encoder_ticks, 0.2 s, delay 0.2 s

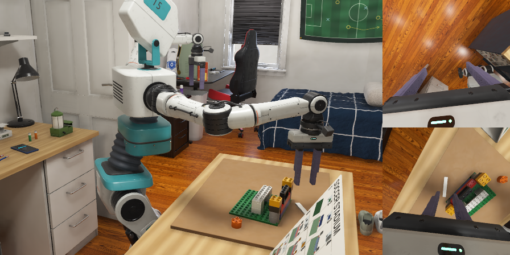R joints 85 83 -76 71 -93 99 -84, 392 -626 122, 0 1 -100, -95 32 1, 42. L joints -34 132 38 80 124 -92 15, 478 402 267, 0 0 -100, 0 -100 0, 128. Torso joints 312. Base. Camera -394 -1460 610, 40 88 -28, 91 -41 1
3020,2993,1184,2857,990,3177,1096,42,1660,3547,2475,2954,3455,1004,2223,128,312,0,0,2048

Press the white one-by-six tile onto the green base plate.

2940,2993,1149,2853,1013,3059,1058,42,1659,3546,2475,2953,3455,1004,2222,128,312,0,0,2048
